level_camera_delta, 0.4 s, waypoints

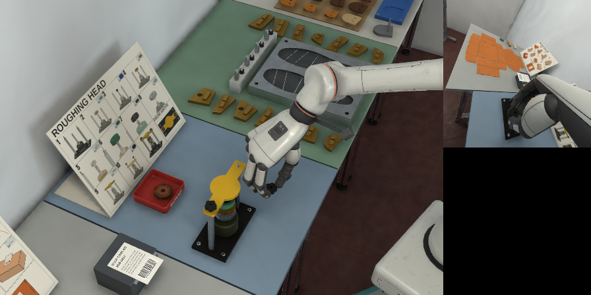R 121 1138 927, 0 100 0, -88 -1 -47, 20, tips 21 45 176, 33 87 178, 9 87 178, -14 61 79, -31 59 72. Base. Camera 1350, 0 73 68, 100 0 0

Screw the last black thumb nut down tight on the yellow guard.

R451482555499509500485t501511497i499494498m500494498r500500500l501500501 B500500500
